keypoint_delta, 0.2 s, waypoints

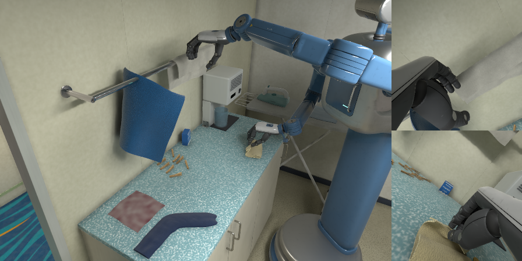R 355 969 1501, -45 87 19, -80 -49 34, 2, tips 23 52 177, 31 75 179, 6 75 179, -18 70 173, -39 73 155. L 29 385 1315, -36 91 22, 77 42 -47, 62, tips 21 -24 177, 30 -108 178, 5 -108 178, -18 -109 173, -39 -112 155. Camera 1034, 0 51 86, 100 0 0

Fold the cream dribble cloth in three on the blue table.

R527518488470482514479483510t500513496i499490495m501495497r500500500l500500500 L500500500496498502503502498t500500500i500500500m500500500r500500500
